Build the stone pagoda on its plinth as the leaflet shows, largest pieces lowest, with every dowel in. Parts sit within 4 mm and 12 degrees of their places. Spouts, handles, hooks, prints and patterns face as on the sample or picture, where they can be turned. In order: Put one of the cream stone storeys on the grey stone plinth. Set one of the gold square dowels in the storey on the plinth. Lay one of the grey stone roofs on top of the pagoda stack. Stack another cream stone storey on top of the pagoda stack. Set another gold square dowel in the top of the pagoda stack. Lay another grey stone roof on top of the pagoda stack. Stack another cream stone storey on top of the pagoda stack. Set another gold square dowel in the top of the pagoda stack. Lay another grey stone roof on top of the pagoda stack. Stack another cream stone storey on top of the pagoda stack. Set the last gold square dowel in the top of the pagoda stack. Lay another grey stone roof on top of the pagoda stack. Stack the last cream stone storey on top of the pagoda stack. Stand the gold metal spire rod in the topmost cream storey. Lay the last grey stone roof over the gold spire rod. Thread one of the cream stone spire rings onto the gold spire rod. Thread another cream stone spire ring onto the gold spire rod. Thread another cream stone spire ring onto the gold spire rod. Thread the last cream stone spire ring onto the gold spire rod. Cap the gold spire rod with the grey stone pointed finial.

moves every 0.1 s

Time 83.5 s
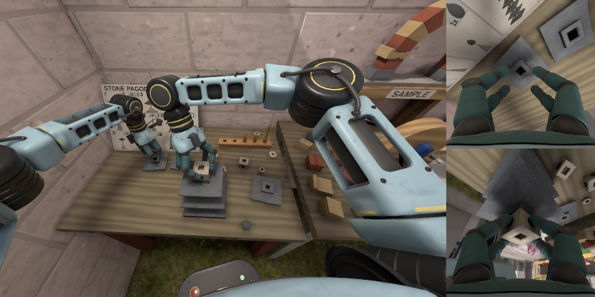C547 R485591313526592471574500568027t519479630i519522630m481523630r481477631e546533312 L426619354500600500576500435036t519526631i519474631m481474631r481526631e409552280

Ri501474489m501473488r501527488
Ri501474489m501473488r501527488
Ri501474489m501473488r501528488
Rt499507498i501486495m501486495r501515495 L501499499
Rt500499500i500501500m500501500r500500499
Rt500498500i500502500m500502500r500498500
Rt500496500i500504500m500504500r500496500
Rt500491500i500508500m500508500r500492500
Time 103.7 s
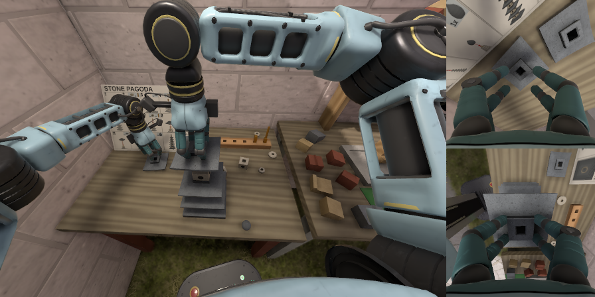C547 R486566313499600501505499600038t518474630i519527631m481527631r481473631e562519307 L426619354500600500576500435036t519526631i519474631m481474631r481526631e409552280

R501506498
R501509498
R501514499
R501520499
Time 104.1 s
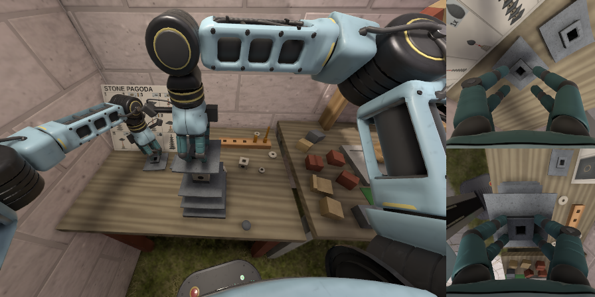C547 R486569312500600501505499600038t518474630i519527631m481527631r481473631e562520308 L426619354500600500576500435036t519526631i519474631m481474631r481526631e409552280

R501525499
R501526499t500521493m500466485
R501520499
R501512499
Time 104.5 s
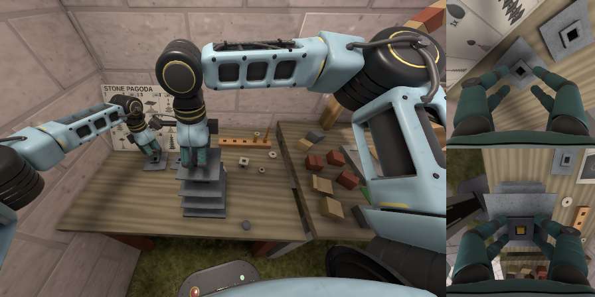C547 R486578313500600501505499600038t518473630i519527631m481527631r481473631e562523309 L426619354500600500576500435036t519526631i519474631m481474631r481526631e409552280

R501505499
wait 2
R501500499t500516495i500474490m500474490r500525491
Rt500505499i500491498m500491498r500509498
Rt500499500i500501500m500501500r500499500
Rt500497500i500503500m500503500r500497500
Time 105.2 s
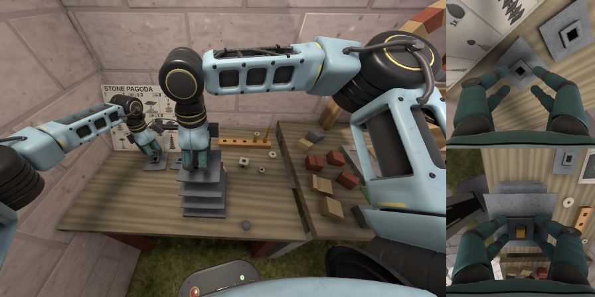C547 R486579313500600501505499600041t518472631i519529631m481529631r481472631e562524310 L426619354500600500576500435036t519526631i519474631m481474631r481526631e409553280

R500500499t500495500i500505500m500505500r500495500
Rt500494500i500505500m500505500r500494500
hold
Ri500502500m500502500r500497500
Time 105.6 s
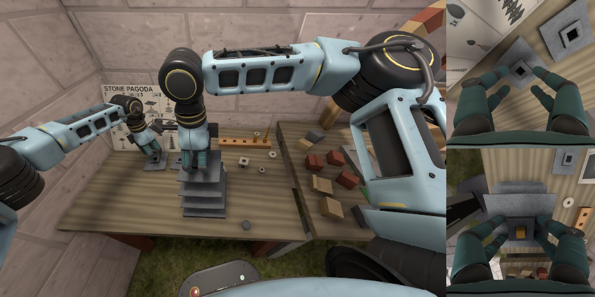C547 R486580313500600501505499600052t518466631i519534631m481534631r481466631e562524310 L426619354500600500576500435036t519526631i519474631m481474631r481526631e409553280

R501499499
R501493499e498495498
R501486499t500500501
R501475499
R502466500
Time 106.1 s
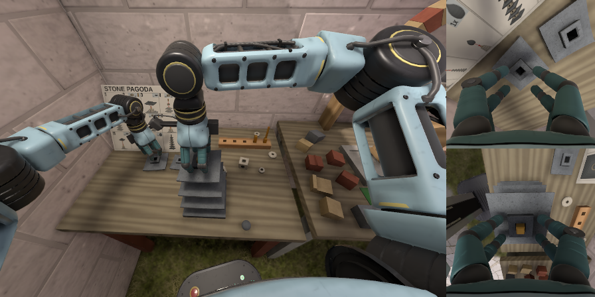C547 R486576313500600501505499600052t518465631i519534631m481534631r481466631e562522309 L426619354500600500576500435036t519526631i519474631m481474631r481526631e409553280

R507460505
R513460511500499499500t500505500i500495500m500495500r500505501
R519471517500497499500
R524485522500494499500t500505499i500495500m500495500r500505500
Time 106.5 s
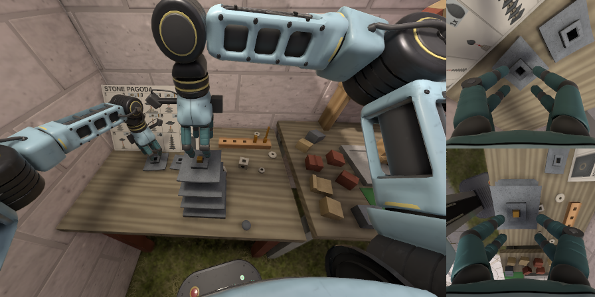C547 R489564316501600501504499600046t518469631i519531631m481531631r481469631e564519307 L426619354500600500576500435036t519526631i519474631m481474631r481526631e409553280

R529503527500488500500t500503499i500496499m500496499r500504499e523509501
R534516532500483500500t500508498i500488497m500488497r500512497
R538527536500480500500t500503499i500496499m500496499r500505499
R541534539500480500500t500507499i500490498m500490498r500510498
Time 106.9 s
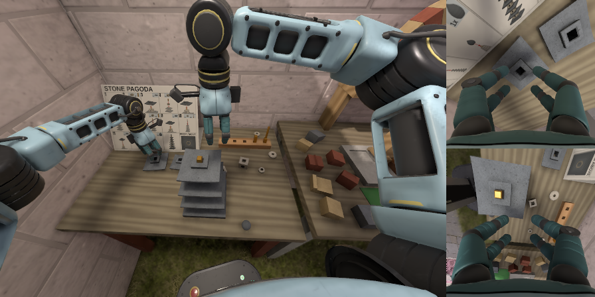C547 R497566324500600501491499600034t518474630i519524630m481524630r481476630e573523308 L426619354500600500576500435036t519526631i519474631m481474631r481526631e409553280

R542540540500481500500t500497501i500505501m500505501r500495501
R541543540500481500500m500505502
R539545537500480500500i500507502r500493502e524525500
R536547533500479499500
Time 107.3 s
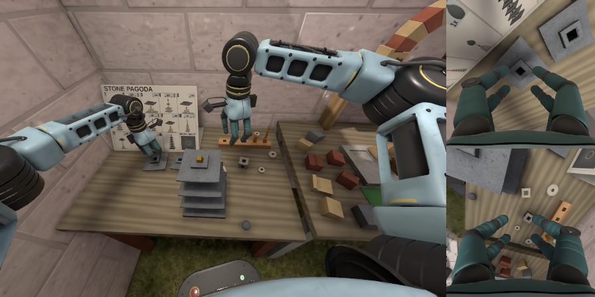C547 R510578337499600500469500595036t518473631i519526630m481525631r481474630e582533308 L426619354500600500576500435036t519526631i519474631m481474631r481526631e408552280

R530547528501483499500
R526548524501488500500m500501500
R521553520501494500500
R518559517
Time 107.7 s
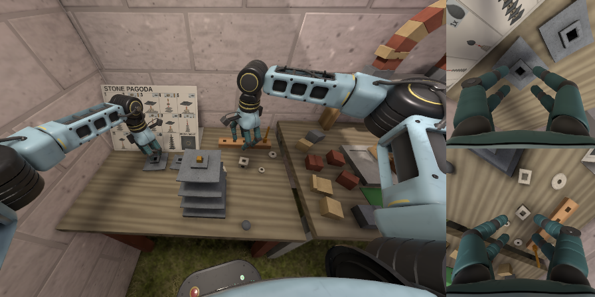C547 R521596348500600500452500588039t518473631i519528631m481527631r481472631e587540308 L426619354500600500576500435036t519526631i519474631m481474631r481526631e408552280

R514562512e502523503
R509559508e499519503
R505547503e496516504
R502533500
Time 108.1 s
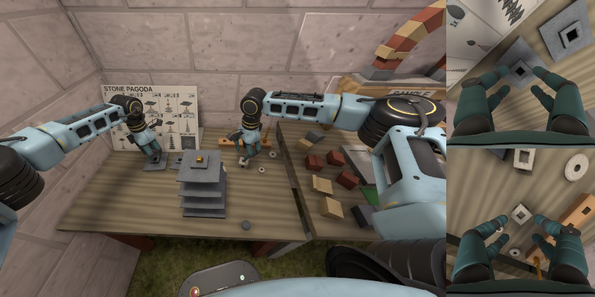C547 R525616351500600500451500587039t518473631i519528631m481528631r481472631e588547309 L426619354500600500576500435036t519526631i519474631m481474631r481526631e408553280

R500518499
hold
R500502499
R500500499
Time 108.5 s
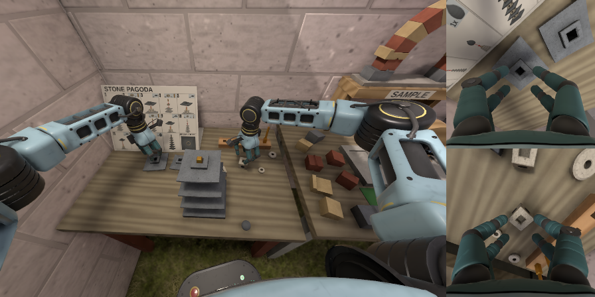C547 R525621351500600500451500587039t518473631i519528631m481528631r481472631e588549309 L426619354500600500576500435036t519526631i519474631m481474631r481526631e408553280

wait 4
R499499499
hold
hold
hold
R499507499
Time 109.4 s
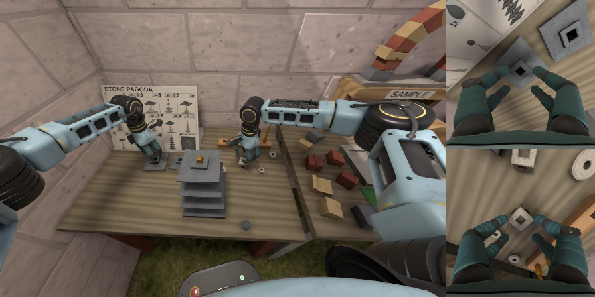C547 R525621351500600500451500587039t518473631i519528631m481528631r481472631e587549309 L426619354500600500576500435036t519526631i519474631m481474631r481526631e409553280

R499515499
R499523499
R500526499t500504500i500495500m500495500r500505500
R500522499
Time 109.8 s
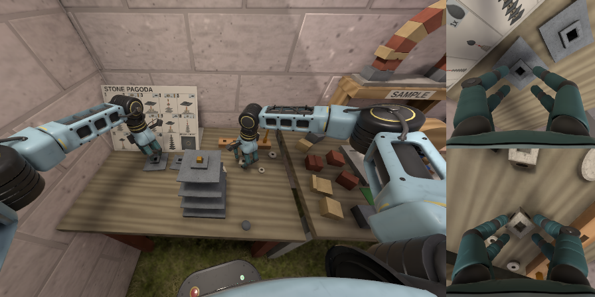C547 R524628351500600500451500587036t518474631i519526631m481526631r481474631e586552310 L426619354500600500576500435036t519526631i519474631m481474631r481526631e409553280

R500515499t500504500i500495500m500495500r500505500
R500507499t500504500i500495500m500495500r500505500
Rt500504500i500495500m500495500r500505500
Rt500504500i500495500m500495500r500505500
